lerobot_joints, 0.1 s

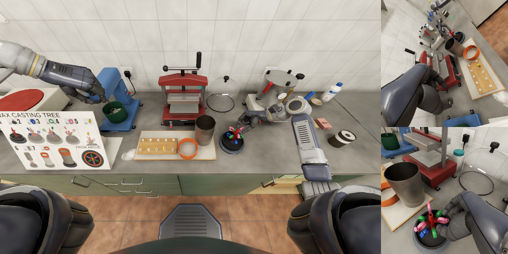R joints 61 48 -56 80 78 -87 -11, 493 -257 123, -28 43 -86, 90 42 -9, 13, tips 15 28 124, 15 66 125, 6 44 74, -10 40 65, -21 39 59. L joints 70 82 -48 89 108 -101 -57, 442 320 351, 24 4 -97, -19 98 -1, 12, tips 15 -28 124, 15 -66 125, 7 -43 74, -9 -40 66, -21 -39 59. Torso joints 667. Base. Head 0 53. Camera 108 0 641, 61 0 -80, 0 -100 0
{"right_j1.pos": 61.3, "right_j2.pos": 48.2, "right_j3.pos": -56.0, "right_j4.pos": 80.2, "right_j5.pos": 78.2, "right_j6.pos": -86.6, "right_j7.pos": -11.2, "right_grip.pos": 13, "right_thumb_x.pos": 14.8, "right_thumb_y.pos": 27.5, "right_thumb_z.pos": 124.4, "right_index_x.pos": 15.3, "right_index_y.pos": 66.5, "right_index_z.pos": 125.0, "right_middle_x.pos": 6.2, "right_middle_y.pos": 43.7, "right_middle_z.pos": 74.1, "right_ring_x.pos": -9.8, "right_ring_y.pos": 40.5, "right_ring_z.pos": 65.5, "right_little_x.pos": -21.1, "right_little_y.pos": 38.6, "right_little_z.pos": 59.4, "left_j1.pos": 69.6, "left_j2.pos": 82.2, "left_j3.pos": -47.8, "left_j4.pos": 89.2, "left_j5.pos": 108.1, "left_j6.pos": -101.3, "left_j7.pos": -57.4, "left_grip.pos": 13, "left_thumb_x.pos": 15.3, "left_thumb_y.pos": -27.6, "left_thumb_z.pos": 124.2, "left_index_x.pos": 15.1, "left_index_y.pos": -66.3, "left_index_z.pos": 125.5, "left_middle_x.pos": 6.5, "left_middle_y.pos": -43.4, "left_middle_z.pos": 74.1, "left_ring_x.pos": -9.4, "left_ring_y.pos": -39.7, "left_ring_z.pos": 65.7, "left_little_x.pos": -21.0, "left_little_y.pos": -38.8, "left_little_z.pos": 59.3, "t1.pos": 667.4, "forward.pos": 0.0, "left.pos": 0.0, "turn_left.pos": 0.0, "pan.pos": 0.0, "tilt.pos": 52.6}

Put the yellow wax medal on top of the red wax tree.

{"right_j1.pos": 60.7, "right_j2.pos": 50.0, "right_j3.pos": -54.8, "right_j4.pos": 79.3, "right_j5.pos": 79.3, "right_j6.pos": -87.7, "right_j7.pos": -10.9, "right_grip.pos": 13, "right_thumb_x.pos": 14.6, "right_thumb_y.pos": 27.5, "right_thumb_z.pos": 124.4, "right_index_x.pos": 15.2, "right_index_y.pos": 66.4, "right_index_z.pos": 125.0, "right_middle_x.pos": 6.1, "right_middle_y.pos": 43.8, "right_middle_z.pos": 74.4, "right_ring_x.pos": -9.8, "right_ring_y.pos": 40.0, "right_ring_z.pos": 65.8, "right_little_x.pos": -20.5, "right_little_y.pos": 38.7, "right_little_z.pos": 59.0, "left_j1.pos": 69.6, "left_j2.pos": 82.2, "left_j3.pos": -47.8, "left_j4.pos": 89.2, "left_j5.pos": 108.1, "left_j6.pos": -101.3, "left_j7.pos": -57.4, "left_grip.pos": 13, "left_thumb_x.pos": 14.9, "left_thumb_y.pos": -27.3, "left_thumb_z.pos": 124.3, "left_index_x.pos": 15.1, "left_index_y.pos": -66.3, "left_index_z.pos": 125.6, "left_middle_x.pos": 6.5, "left_middle_y.pos": -43.5, "left_middle_z.pos": 74.3, "left_ring_x.pos": -9.4, "left_ring_y.pos": -39.7, "left_ring_z.pos": 65.9, "left_little_x.pos": -20.7, "left_little_y.pos": -38.8, "left_little_z.pos": 59.3, "t1.pos": 667.4, "forward.pos": 0.0, "left.pos": 0.0, "turn_left.pos": 0.0, "pan.pos": -0.1, "tilt.pos": 52.6}
